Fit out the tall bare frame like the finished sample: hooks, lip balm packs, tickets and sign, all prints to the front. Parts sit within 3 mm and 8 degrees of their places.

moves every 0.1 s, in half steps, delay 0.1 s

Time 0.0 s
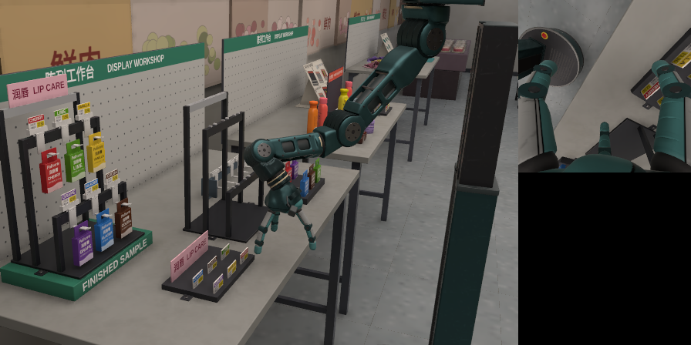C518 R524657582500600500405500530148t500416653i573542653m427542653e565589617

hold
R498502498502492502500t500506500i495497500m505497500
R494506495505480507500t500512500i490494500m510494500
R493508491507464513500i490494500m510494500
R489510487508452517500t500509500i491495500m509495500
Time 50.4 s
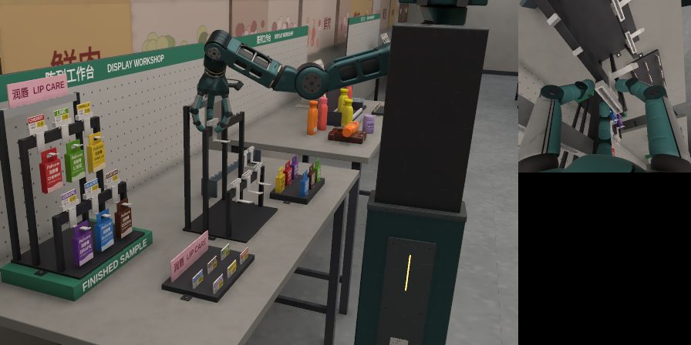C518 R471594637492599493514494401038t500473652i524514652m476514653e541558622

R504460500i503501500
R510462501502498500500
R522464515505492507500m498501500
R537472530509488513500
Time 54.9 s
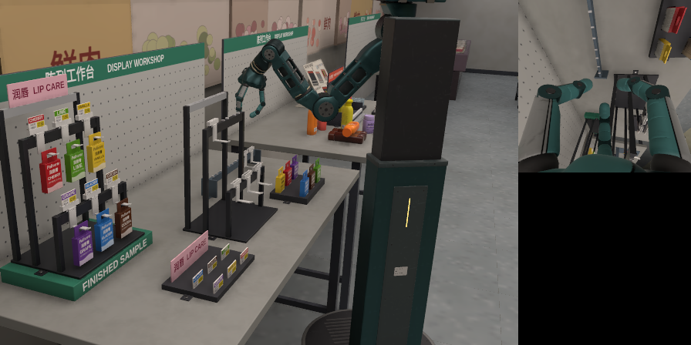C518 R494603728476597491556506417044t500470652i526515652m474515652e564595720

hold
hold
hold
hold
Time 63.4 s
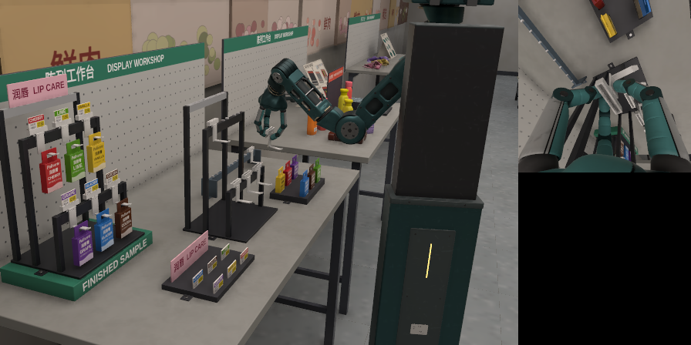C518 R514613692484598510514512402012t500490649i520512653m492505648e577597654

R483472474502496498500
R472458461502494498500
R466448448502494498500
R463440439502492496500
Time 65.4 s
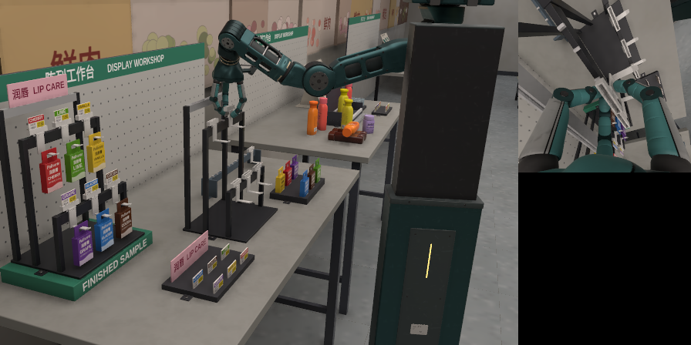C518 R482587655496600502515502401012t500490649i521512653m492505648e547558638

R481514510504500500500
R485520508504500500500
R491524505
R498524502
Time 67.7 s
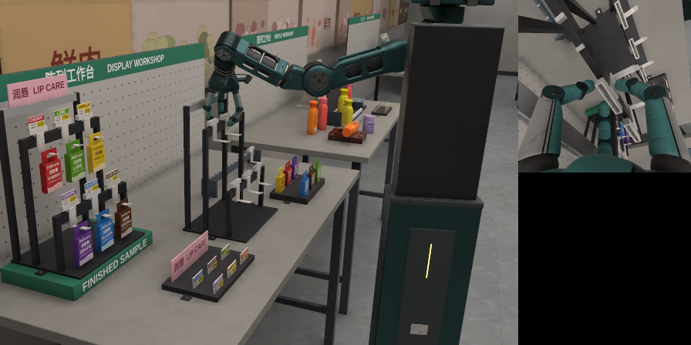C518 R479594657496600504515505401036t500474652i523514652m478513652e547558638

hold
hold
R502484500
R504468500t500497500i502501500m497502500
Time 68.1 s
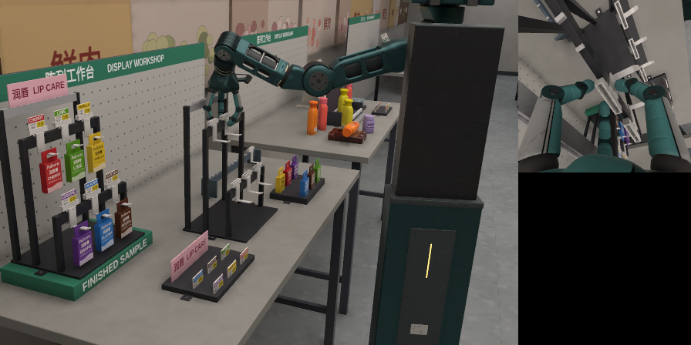C518 R479594657496600504515505401036t500473652i523513652m477513652e547558638

R506458501t500496500i503502500
R512460503502498502500t500497500
R528464519507492507500
R550470538511486511500
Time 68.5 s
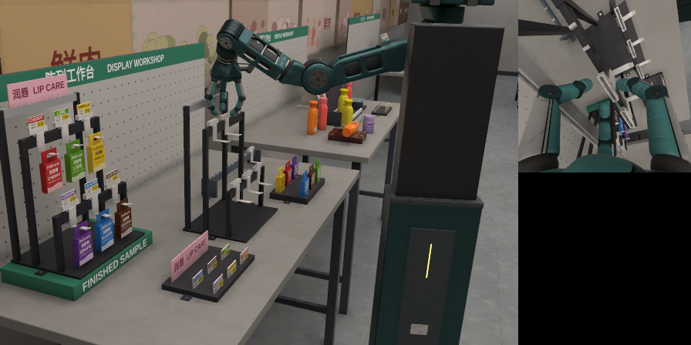C518 R481585658494600505517506402043t500470652i526515652m474515653e546557638

R566484556508486515500
R573500569509488513500
R568518576505496509500
R560534577502502504500
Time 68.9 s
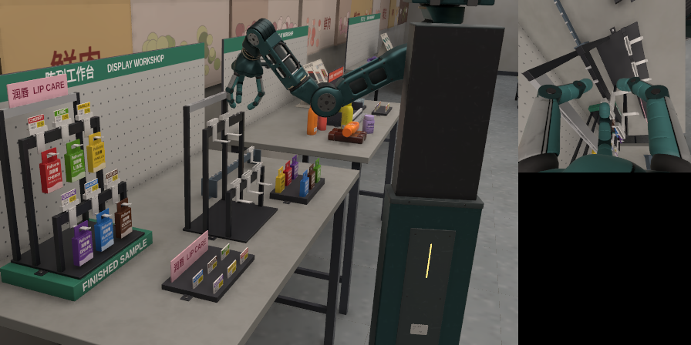C518 R495583671483598511525515404043t500470652i526515652m474515653e554574643

R552550574498506500500
R548558570496510500500
R547558568498510500500
R545556566498508500500
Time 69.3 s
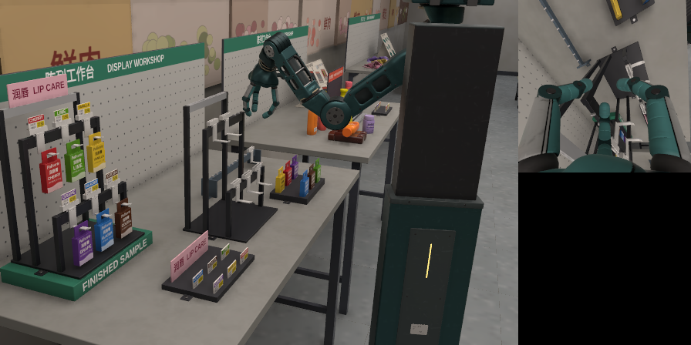C518 R506594687482598510519513403043t500470652i526515652m474515653e564586653

R536546552498506500500
R524532537500504502500
R512518519
R503506506500502500500
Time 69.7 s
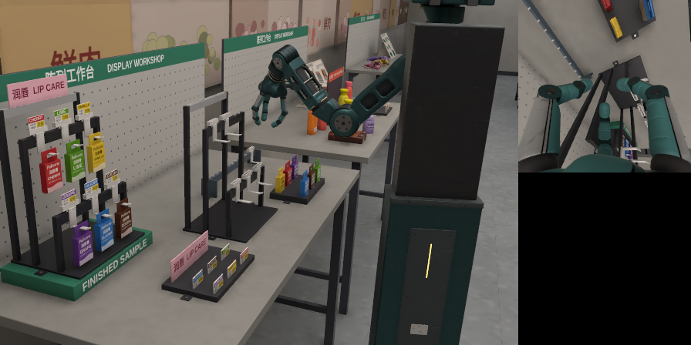C518 R513603697482598510516513402043t500470652i526515652m474515653e573592658

hold
hold
hold
B505500503
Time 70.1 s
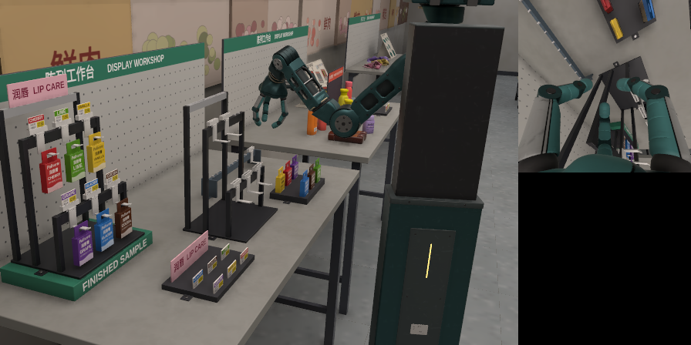C518 R513604697482598510515512402043t500470652i526515652m474515653e573593658

B515500507
B526500513
B536501519
B546501524
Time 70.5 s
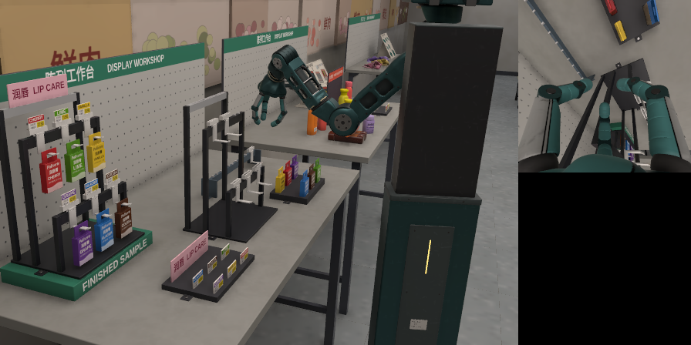C518 R512603701482598510517513402043t500470652i526515652m474515653e573593663

R499502506 B553501526
B559502528
B563502531
B565502530
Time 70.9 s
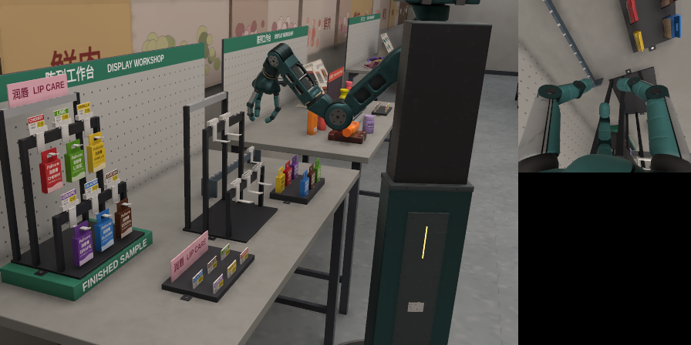C518 R507603716481598508525513404043t500470652i526515652m474515653e571593681

B565502530
B563502530
B559502528
B554501525
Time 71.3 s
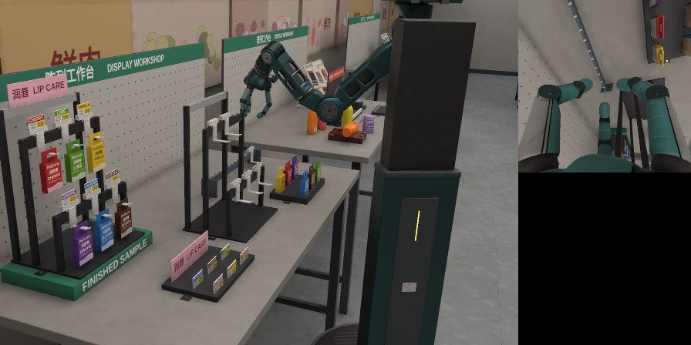C518 R499604734481598506534512407043t500470652i526515652m474515653e566593704

B547501521
B538501518
B527501513
B516500507
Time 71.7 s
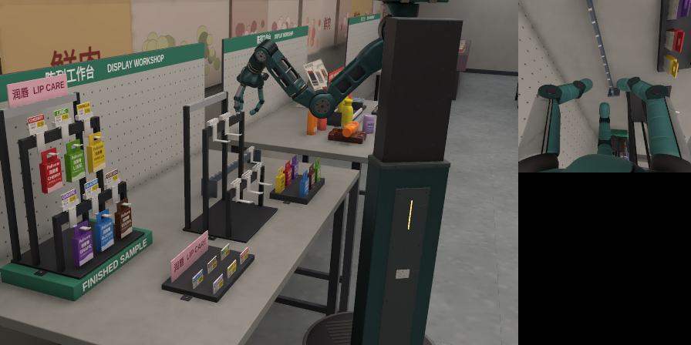C518 R493604745480598504540512409043t500470652i526515652m474515653e562593721

hold
hold
hold
hold
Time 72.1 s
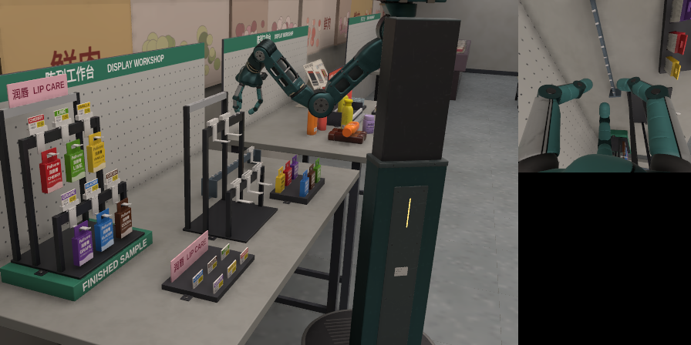C518 R492604746480598505541512410043t500470652i526515652m474515653e561593724

hold
R499504508
R502516518500502500500
R504532533500506498500
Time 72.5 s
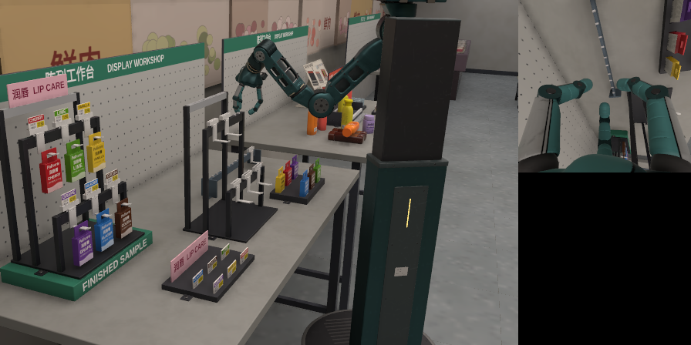C518 R492604747480598505541512410043t500470652i526515652m474515653e561593724

R506548551498510498500
R508560567498512498500
R509568576498512498500
R509570578498512498500
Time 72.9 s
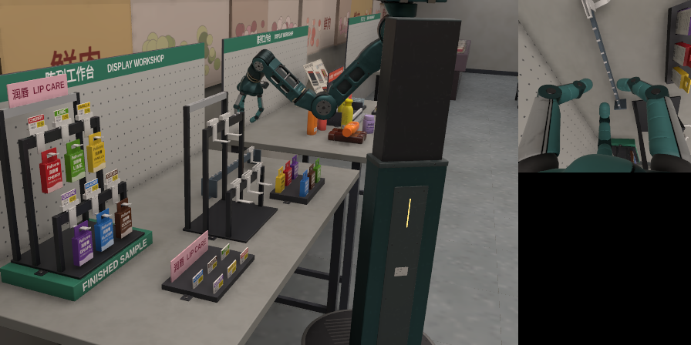C518 R494616759483598505534511407043t500470652i526515652m474515653e564595729

R509570576498512498500
R507568575498512500500
R507568575500512500500
R510568574500512498500
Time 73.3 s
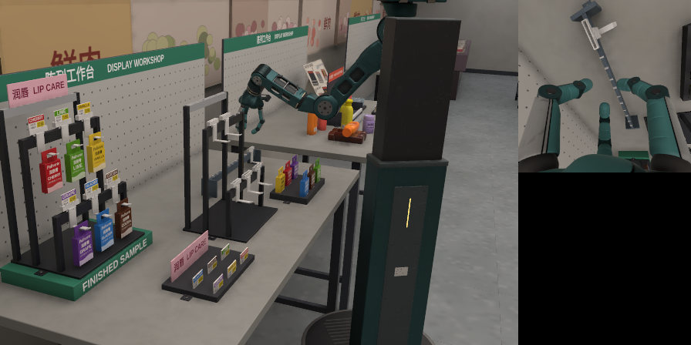C518 R496631776485599504525508404043t500470652i526515652m474515653e568597736

R510566574498512498500
R508562569498512500500
R506548555500510500500
R504532537500506500500
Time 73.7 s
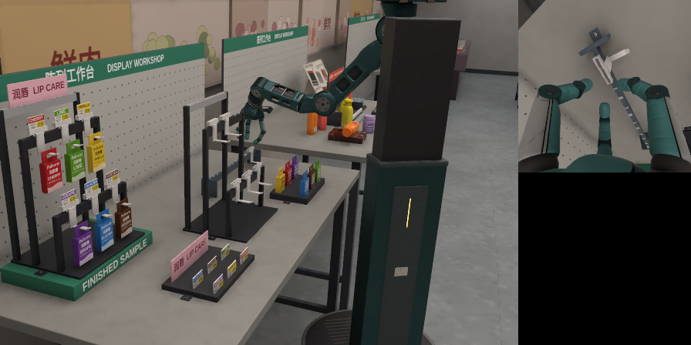C518 R498646791487599504517506402043t500470652i526515652m474515653e568595743

R502514518
R502504504
hold
hold
R500518500502500498500
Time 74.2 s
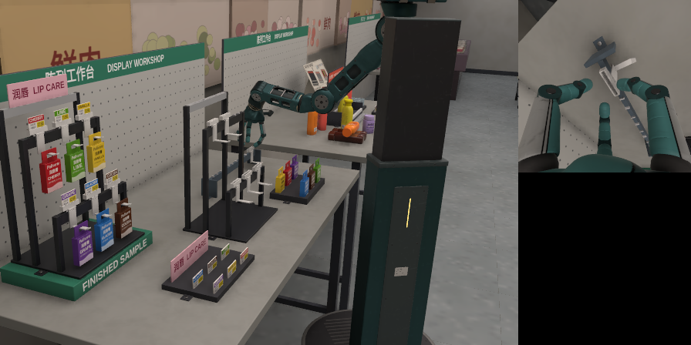C518 R498648795487599504515506401043t500470652i526515652m474515653e568594746

R498534500
R498538500
R496532502t500503500i498499500m503499500
R494526503t500508500i493496500m507496500
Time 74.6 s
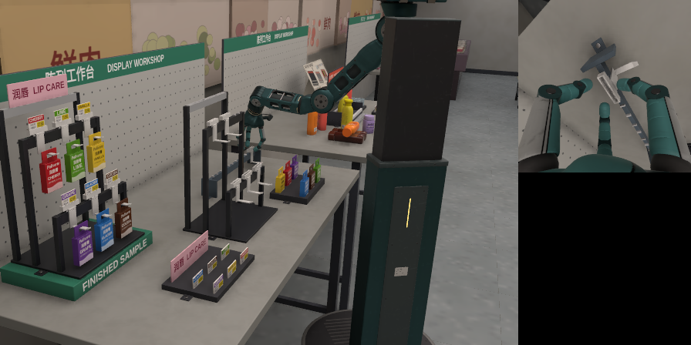C518 R498654795488599505515507401043t500470652i526515652m474515653e567593746

R492520503t500512500i490494500m510494500
R496512502t500512500i492496500m511494500
Rt500512500i500500499m511494500
Rt500501499i493496497m503498498
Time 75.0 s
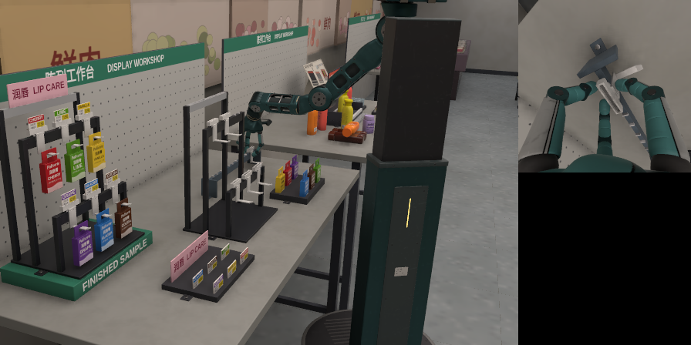C518 R497659795488599505515507401027t500481653i523513654m483510653e565591747

Rt500503496i486492493m506496494
Rt500506494i479488490m511494491
Rt500509494i478487489m512493492
Rt500508496i478487489m510494494
